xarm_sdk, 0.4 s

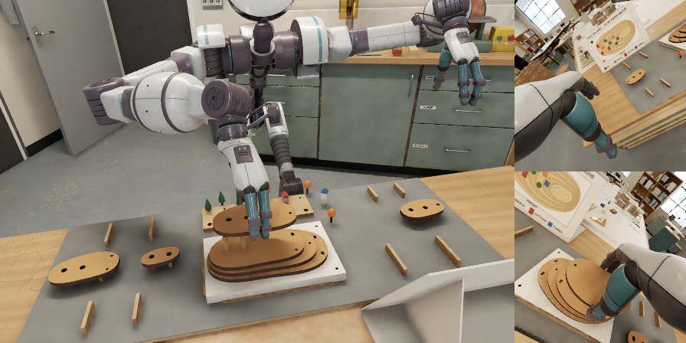R 895 -153 922, 0 0 -100, 100 8 0, 92, tips 21 2 153, 30 115 155, 6 114 154. L 605 474 1041, 0 0 -100, -100 0 0, 119, tips 21 14 152, 30 -130 154, 6 -130 154. Base. Camera 1500 -213 1393, -85 10 -51, 15 99 -6
right.set_servo_cartesian([895.5, -152.5, 922.1, 180.0, 0.2, 94.5])
right.set_gripper_position(660)
right.move_thumb(21.5, 1.7, 153.4)
right.move_index(29.7, 114.6, 155.1)
right.move_middle(5.7, 114.4, 154.3)
left.set_servo_cartesian([605.0, 473.7, 1041.3, -179.9, 0.2, -90.1])
left.set_gripper_position(850)
left.move_thumb(21.4, 13.5, 151.9)
left.move_index(29.9, -129.6, 153.6)
left.move_middle(5.8, -130.1, 154.5)
base.move(0.0, 0.0, 0.0)

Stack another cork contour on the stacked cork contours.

right.set_servo_cartesian([901.9, -165.6, 904.2, 179.8, 0.3, 94.5])
right.set_gripper_position(553)
right.move_thumb(21.7, 16.9, 154.2)
right.move_index(29.6, 105.4, 155.9)
right.move_middle(5.8, 108.1, 154.2)
left.set_servo_cartesian([605.0, 474.1, 1041.0, -179.9, 0.2, -90.1])
base.move(0.1, 0.0, 0.0)
